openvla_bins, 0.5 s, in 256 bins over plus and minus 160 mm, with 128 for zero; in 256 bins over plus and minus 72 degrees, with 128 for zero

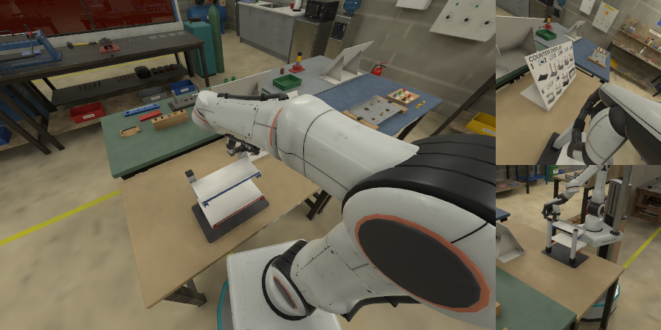R -23 -56 700, -13 56 82, 83 -39 40, 8, tips 25 45 155, 25 86 154, 9 64 89, -15 61 79, -31 60 72. Base. Head -11 49. Camera 756, 0 -65 -76

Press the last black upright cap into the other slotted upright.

129 131 131 128 128 128 0 128 128 128 128 128 128 128 128 128 128 128 128 128 128 128 128 128 128 128 128
